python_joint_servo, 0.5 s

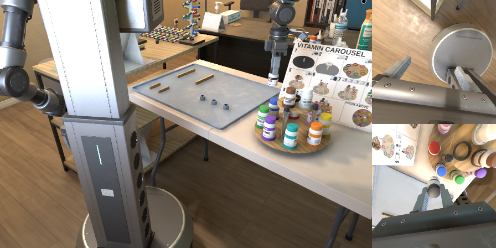R joints 69 104 -99 122 -62 -10 9, 211 -575 942, 0 1 -100, -99 -11 0, 29. L joints -39 4 -6 91 0 -47 1, 95 248 584, 8 -3 -100, -13 -99 2, 110. Torso joints 836. Base. Camera -934 -457 1373, 84 17 -51, 18 -98 -3
right.servo_j([1.200, 1.807, -1.719, 2.131, -1.083, -0.183, 0.160])
right.gripper.move(0.029)
left.servo_j([-0.678, 0.077, -0.110, 1.582, -0.008, -0.816, 0.014])
left.gripper.move(0.110)
torso.move(0.836)
base.move(0.000, 0.000, 0.000)

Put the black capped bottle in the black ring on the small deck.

right.servo_j([1.196, 2.031, -1.790, 1.991, -0.996, -0.060, -0.187])
right.gripper.move(0.022)
left.servo_j([-0.676, 0.076, -0.111, 1.579, -0.007, -0.815, 0.013])
